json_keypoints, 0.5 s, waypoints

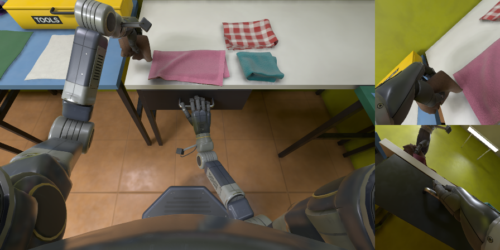R 518 -26 662, 93 14 -34, 34 6 94, 0, tips 65 95 80, 23 80 105, 5 84 111, -13 78 106, -32 70 91. L 647 181 868, 17 -2 -98, -98 9 -17, 24, tips 16 -27 124, 21 -65 125, 4 -65 126, -13 -60 122, -27 -61 109. Base. Head 0 62. Camera 97 1 1285, 47 0 -88, 0 -100 0
{"right": {"points": [406.8, -43.3, 702.4, 514.9, -26.6, 652.2, 521.6, -25.4, 671.0], "thumb": [64.5, 95.2, 79.7], "index": [23.0, 80.0, 104.9], "middle": [4.5, 84.5, 111.4], "ring": [-13.5, 78.5, 105.8], "little": [-31.9, 69.7, 91.1]}, "left": {"points": [626.7, 183.1, 985.9, 626.1, 182.9, 864.0, 668.8, 178.9, 871.5], "thumb": [15.6, -26.6, 124.2], "index": [21.0, -64.9, 125.4], "middle": [4.3, -65.4, 125.8], "ring": [-12.6, -59.7, 121.6], "little": [-27.4, -61.1, 109.2]}, "base": [0.0, 0.0, 0.000], "head": [-0.001, 1.083]}

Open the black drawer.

{"right": {"points": [399.1, -42.9, 689.1, 507.3, -26.1, 638.9, 514.0, -25.1, 657.7], "index": [23.0, 79.9, 104.9], "middle": [4.5, 85.1, 112.1], "ring": [-13.3, 78.9, 106.3], "little": [-31.2, 67.2, 90.9]}, "left": {"points": [626.7, 182.3, 986.9, 627.5, 182.2, 865.1, 667.6, 178.6, 872.3], "thumb": [15.4, -28.2, 124.2], "index": [21.0, -64.5, 125.6], "middle": [4.3, -65.4, 125.6], "ring": [-12.4, -59.2, 121.6], "little": [-27.3, -61.0, 109.2]}, "base": [-0.4, 0.0, 0.000], "head": [-0.001, 1.081]}
